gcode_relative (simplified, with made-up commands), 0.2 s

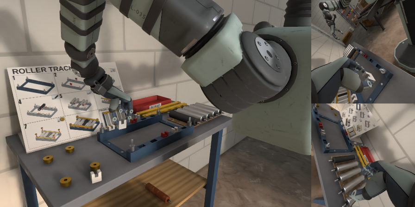R 400 -340 185, -1 1 -100, 91 42 0, 59, tips 13 4 104, 18 76 105, 3 75 105, -10 76 102. L 437 177 129, -1 0 -100, 11 99 0, 13, tips 13 -21 104, 13 -56 105, 5 -37 54, -9 -35 48. Base. Camera -71 536 375, 68 -67 -29, -70 -71 2

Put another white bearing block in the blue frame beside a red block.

T1 G91 G1 X0.0 Y0.0 Z0.0 A0.0 B0.0 C0.0 S59.9
T2 G91 G1 X-15.1 Y-48.6 Z-0.9 A0.0 B0.3 C2.9 S0.0
T2 M100 (thumb) 1.2 -6.7 -1.1
T2 M100 (index) 1.1 7.6 -2.0
